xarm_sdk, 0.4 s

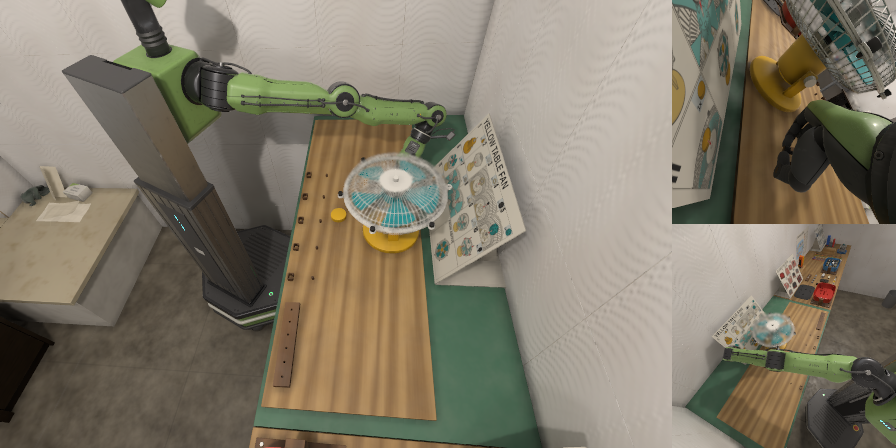R 298 -640 45, -2 21 -98, -100 7 3, 2, tips 18 34 106, 19 57 108, 7 45 64, -10 42 58. Base. Camera -509 -907 887, 50 35 -79, 50 -87 -7
arm.set_servo_cartesian([298.4, -640.5, 45.3, 178.0, 12.1, -94.4])
arm.set_gripper_position(16)
arm.move_thumb(17.7, 34.0, 106.0)
arm.move_index(18.7, 56.9, 107.7)
arm.move_middle(6.7, 44.7, 64.3)
arm.move_ring(-10.1, 42.0, 57.5)
base.move(0.0, 0.0, 0.0)

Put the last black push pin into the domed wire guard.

arm.set_servo_cartesian([305.8, -628.5, 49.8, 183.3, 22.4, -80.9])
arm.set_gripper_position(0)
arm.move_thumb(18.0, 35.6, 104.9)
arm.move_index(19.4, 53.3, 105.9)
arm.move_middle(6.6, 44.2, 65.0)
arm.move_ring(-10.1, 41.7, 57.7)
